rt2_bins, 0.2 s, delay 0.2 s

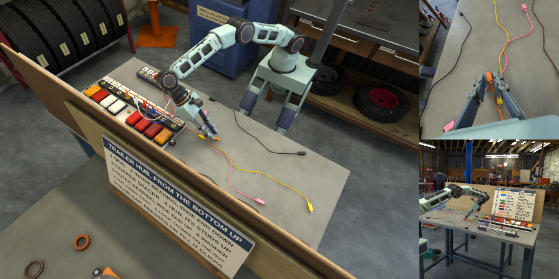R 631 -46 38, -14 63 -77, 98 21 0, 22. Base. Camera 1154 274 836, -50 -31 -81, -56 83 3

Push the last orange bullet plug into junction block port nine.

0 128 129 127 128 128 128 215 128 128 128
